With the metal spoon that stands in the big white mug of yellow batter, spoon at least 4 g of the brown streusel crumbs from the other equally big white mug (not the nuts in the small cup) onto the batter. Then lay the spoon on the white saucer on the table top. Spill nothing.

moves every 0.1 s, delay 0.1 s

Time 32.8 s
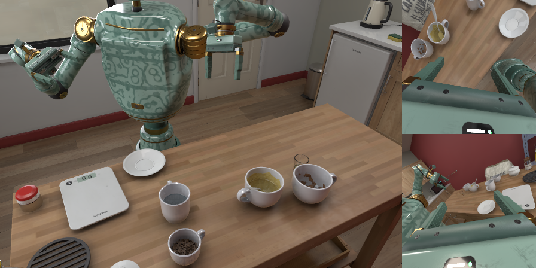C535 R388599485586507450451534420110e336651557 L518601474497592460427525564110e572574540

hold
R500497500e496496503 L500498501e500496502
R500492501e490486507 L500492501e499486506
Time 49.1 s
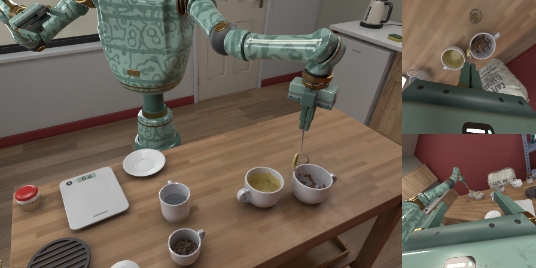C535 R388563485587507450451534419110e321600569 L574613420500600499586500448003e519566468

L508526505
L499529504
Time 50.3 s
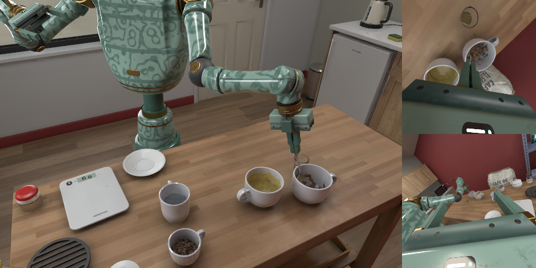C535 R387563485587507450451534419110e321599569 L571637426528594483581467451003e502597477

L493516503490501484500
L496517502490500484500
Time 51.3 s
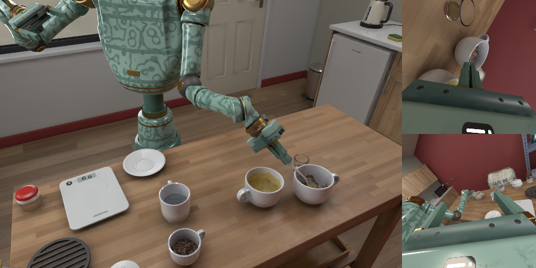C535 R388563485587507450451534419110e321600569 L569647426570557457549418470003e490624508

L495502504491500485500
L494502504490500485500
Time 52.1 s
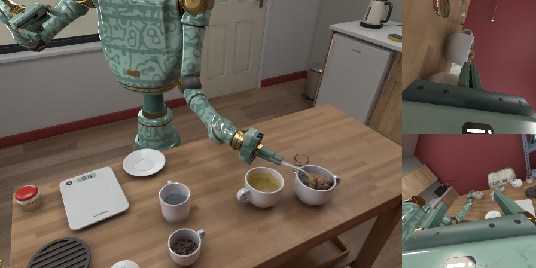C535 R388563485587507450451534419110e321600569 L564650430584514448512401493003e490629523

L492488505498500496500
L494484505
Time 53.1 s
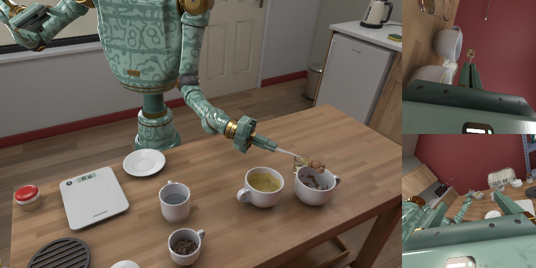C535 R388563485587507450451534419110e321600569 L559639433584510447509401495003e487630529

hold
hold
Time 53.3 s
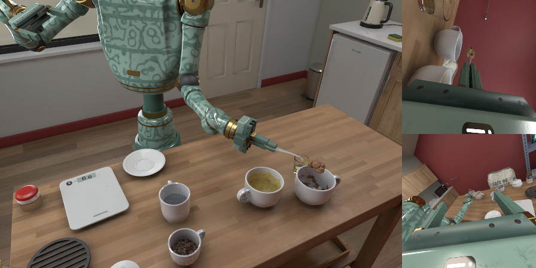C535 R388563485587507450451534419110e321600569 L559639433584510447508401495003e487630529

hold
hold
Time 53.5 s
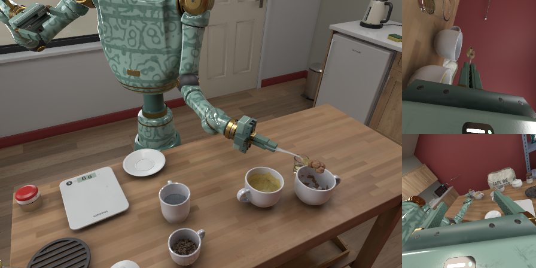C535 R388563485587507450451534419110e321600569 L559639433584510447508401495003e487630529

hold
hold
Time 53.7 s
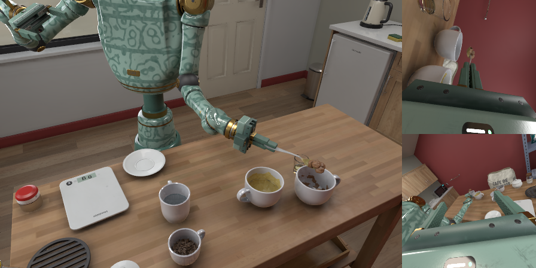C535 R388563485587507450451534419110e321600569 L559639433584510447508401495003e487630529

hold
hold
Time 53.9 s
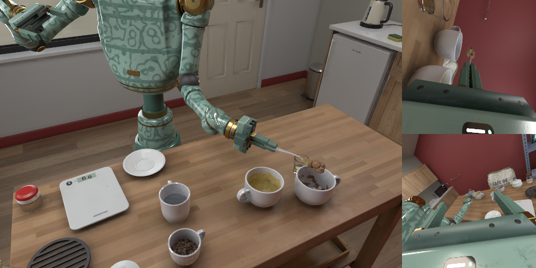C535 R388563485587507450451534419110e321600569 L559639433584510447508400495003e487630529

hold
Le507502502
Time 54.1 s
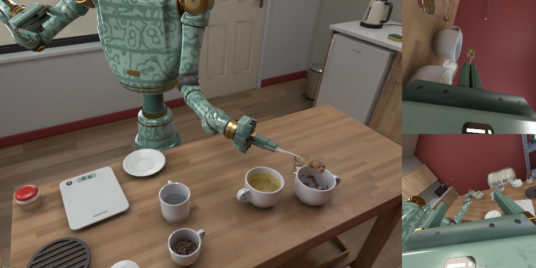C535 R388563485587507450451534419110e321600569 L559639433584510447508400495003e487630529

Le514503505
L499499501500501500500e516503508
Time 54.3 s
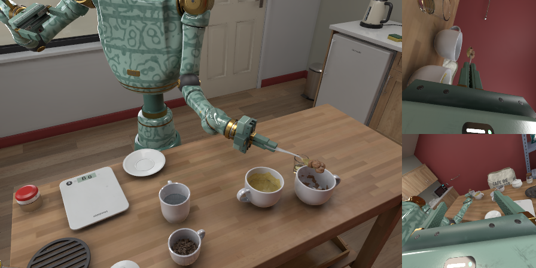C535 R387563485587507450451534419110e321600569 L559639433585510447508400495003e488630529

L495498504500504500500
L490499507500509500500
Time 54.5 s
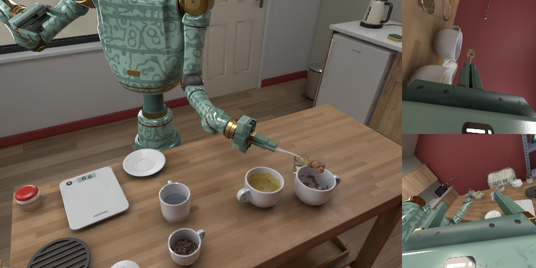C535 R388563485587507450451534419110e321600569 L559639433584510446509401495003e491631531

L485499510500513500500
L483499511501515500500
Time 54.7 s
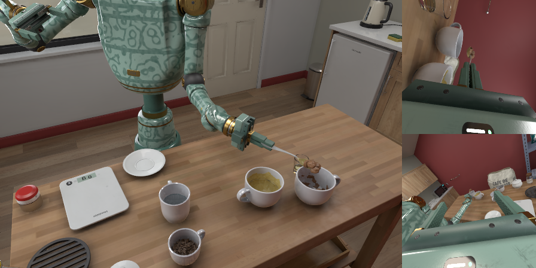C535 R388563485587507450451534419110e321600569 L556638434579510440508401494003e493632535

L483498511501515501500
L484498510500515501500
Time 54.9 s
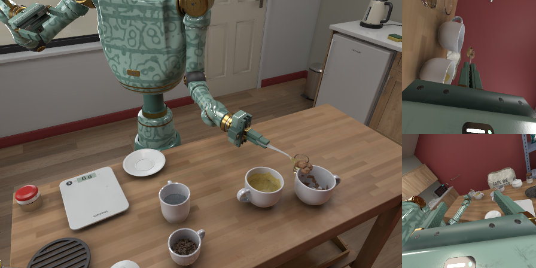C535 R387563485587507450451534419110e321600569 L552638437572511432508401492003e494632542

L485498509500516500500
L485498509501516500500
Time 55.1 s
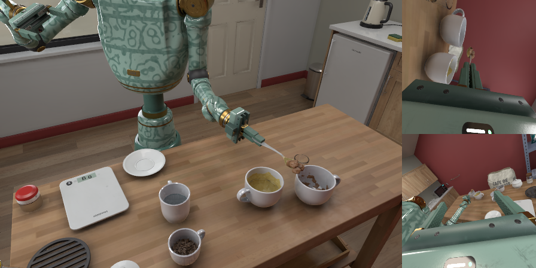C535 R388563485587507450451534419110e321600569 L549638439564512424508401491003e497632549

L486498508501516501500
L486498507501516501500
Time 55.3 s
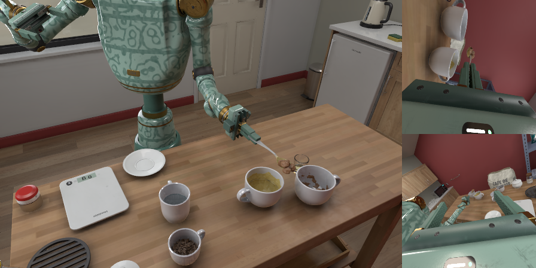C535 R388563485587507450451534419110e321600569 L546637440555513417507401489003e503631556

L486498506501516501500
L489497505502515500500
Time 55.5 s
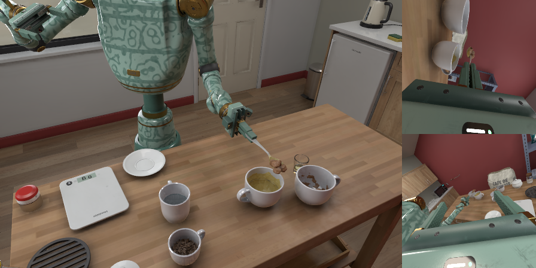C535 R388563485587507450451534419110e321600569 L543637442545514412506401487003e510629561

L494495503507513498500
L498493501514511496500
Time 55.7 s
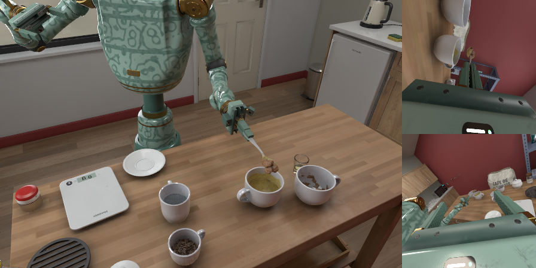C535 R387563485587507450451534419110e321600569 L540637443535516408505401485003e518626565

L502492498519508494500
L504492496521507493500
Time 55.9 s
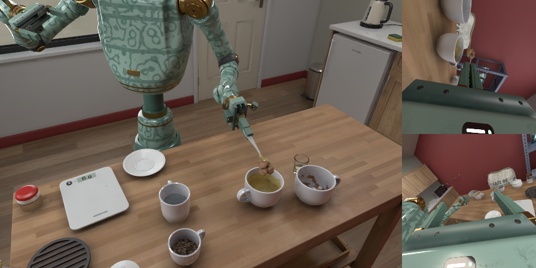C535 R388563485587507450451534419110e321600569 L540635443529526408500404473003e531621565

L504492494521506493500
L503491493522505493500
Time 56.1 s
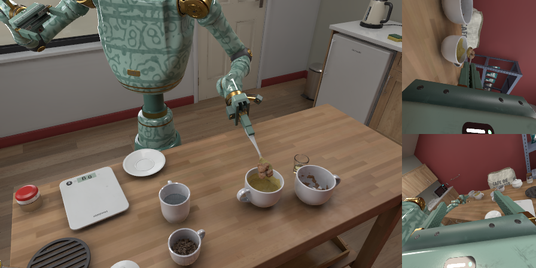C535 R388563485587507450451534419110e321600569 L541634442526539412493409458003e544614561

L502492492522505492500
L502493492521508490500
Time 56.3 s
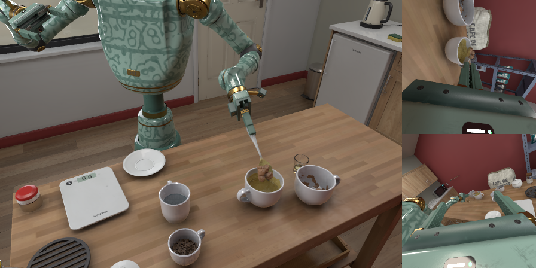C535 R388563485587507450451534419110e321600569 L541632440525551418486418445003e553608554

L503495493518513485500
L504497495516518480500
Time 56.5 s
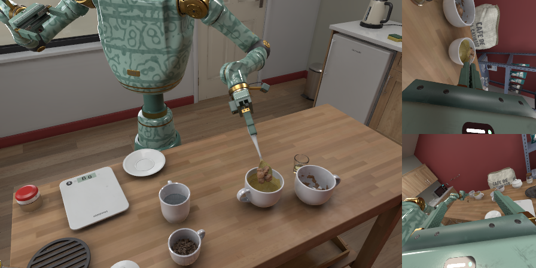C535 R388563485587507450451534419110e321600569 L542631439525561425475429434003e559602546

L504498498513521476500
L504498498512523475500
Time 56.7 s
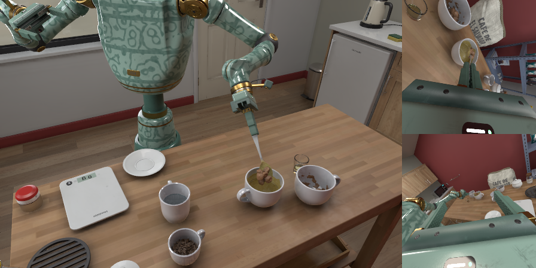C535 R388563485587507450451534419110e321600569 L543631438524565428455442432003e565594540

L504499498511524475500
L503499498511524475500
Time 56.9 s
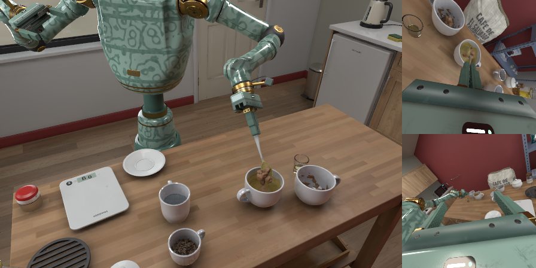C535 R388563485587507450451534419110e321600569 L543630438524567430434458437003e569586537

L503499498511523475500
L502498498512524474500
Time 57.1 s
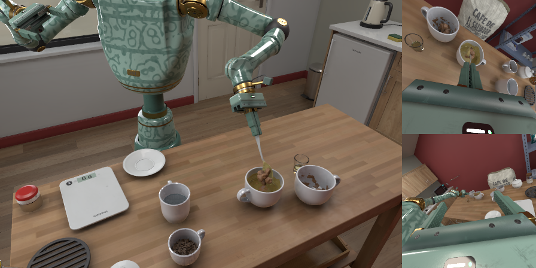C535 R388563485587507450451534419110e321600569 L544631437524568431418476448003e572579533

L500499498511525473500e502485488
L499499499510526473500e500492492
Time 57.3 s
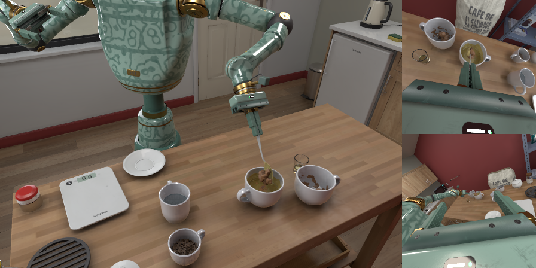C535 R388563485587507450451534419110e321600569 L544630437525570433407497462003e573573529

L498499500510528472500e500496496
L498499500510529471500e500497497
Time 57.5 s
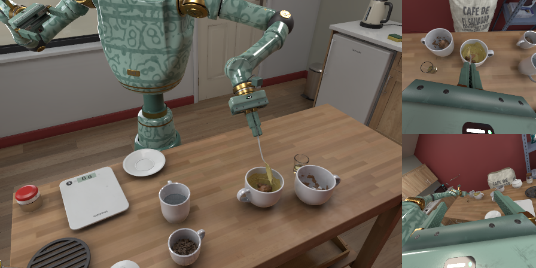C535 R388563485587507450451534419110e321600569 L544630436526570433403518481003e573571528

L498500500509529471500e500498498
L498499500509527474500e500501501
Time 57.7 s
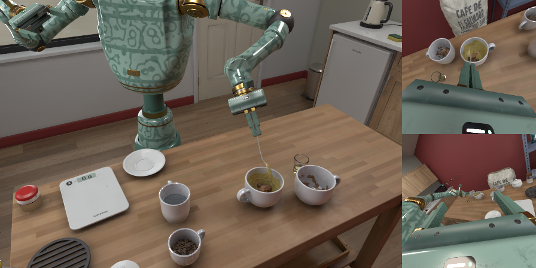C535 R388563485587507450451534419110e321600569 L544630436526569432408539504003e573570527

L498499500508522479500e500500500
L498499500505515485500
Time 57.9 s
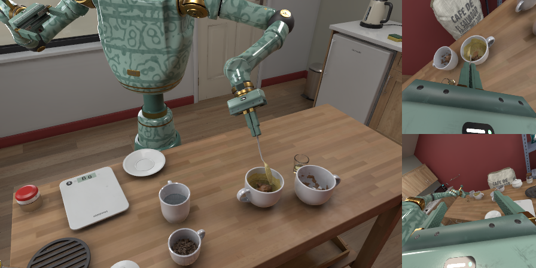C535 R388563485587507450451534419110e321600569 L543630436525569432419553524003e573570527

L499500500502508492500
hold
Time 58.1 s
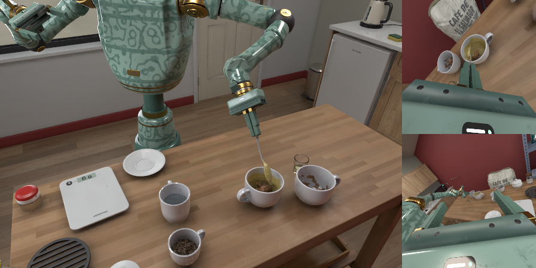C535 R388563485587507450451534419110e321600569 L543630436525568432427560533003e573570526

hold
L500499501500500500500
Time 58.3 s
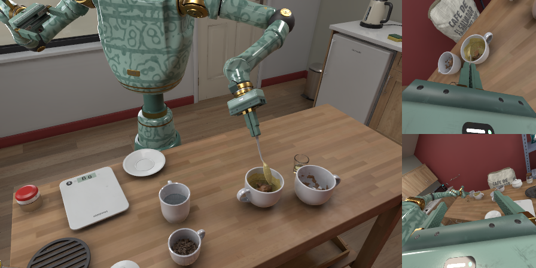C535 R388563485587507450451534419110e321600569 L543630436525568431428560534003e573569526

hold
hold
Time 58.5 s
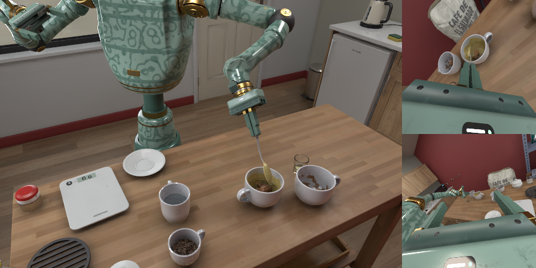C535 R388563485587507450451534419110e321600569 L543630436525568432428560534003e573569526

L498491497502496508500
L496481494504491518500
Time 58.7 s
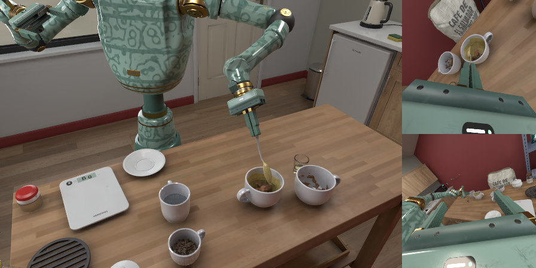C535 R388563485587507450451534419110e321600569 L543630436525569432427560534003e573569526

L495473491506486527500
L493470490507484531500
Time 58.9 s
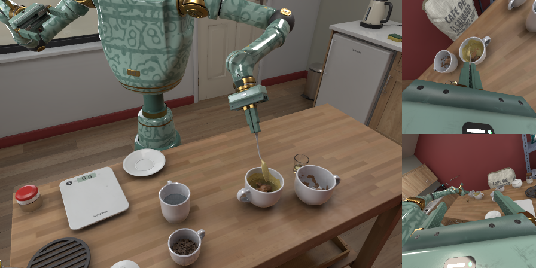C535 R388563485587507450451534419110e321600569 L542625435519575436416546529003e573569527

L485474496507485531500
L477482504506486529500
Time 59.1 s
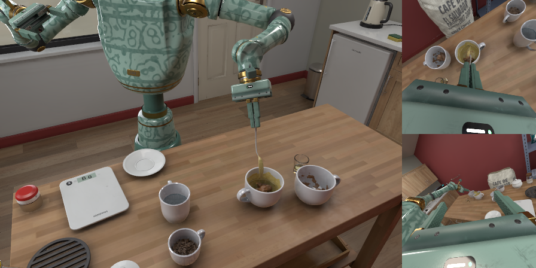C535 R388563485587507450451534419110e321600569 L540619432508581442405524520003e573569526

L471490511505487526500
L466496515505488524500
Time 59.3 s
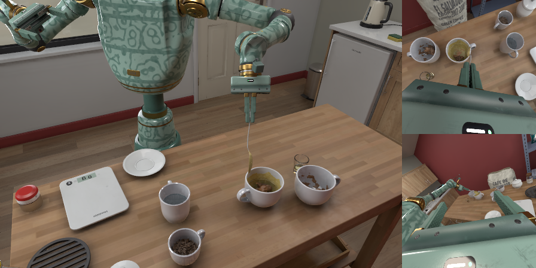C535 R388563485587507450451534419110e321600569 L535616434497584446401503511003e573569526

L464500518505489523500
L464501518505489523500
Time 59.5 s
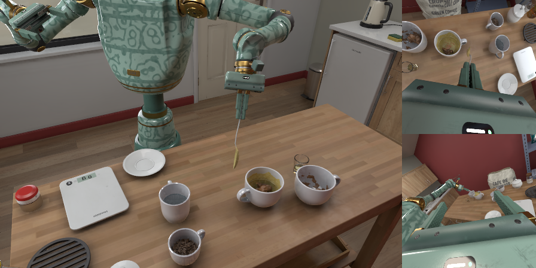C535 R388563485587507450451534419110e321600569 L527616437487584448401486502003e573570527

L464502519505489523500
L464503520505489523500
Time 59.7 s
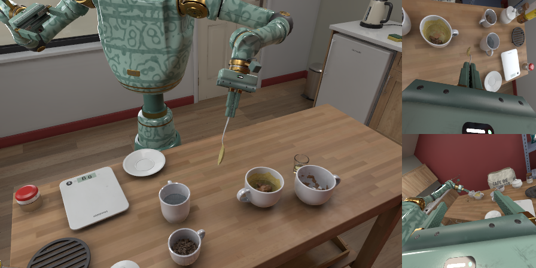C535 R388563485587507450451534419110e321600569 L520616441477583449405470493003e573572528

L464505521505489523500
L463506521505489523500
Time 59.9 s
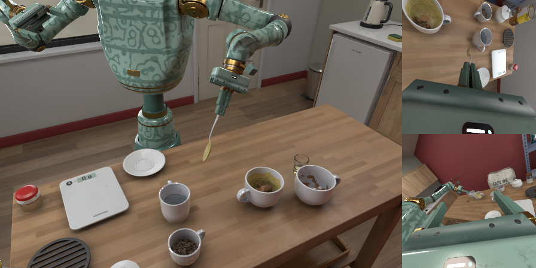C535 R388563485587507450451534419110e321600569 L512617445468580450412455484003e572575530

L462508522505490523500
L461509523505490523500
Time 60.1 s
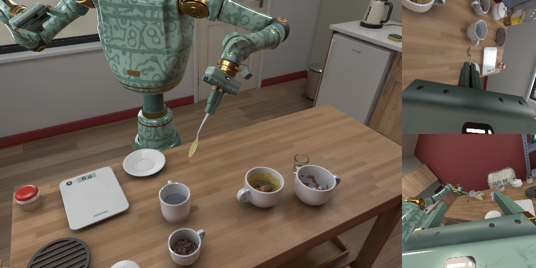C535 R388563485587507450451534419110e321600569 L504618450459576450423442475003e572578533

L460511523504490521500
L459514522504491520500
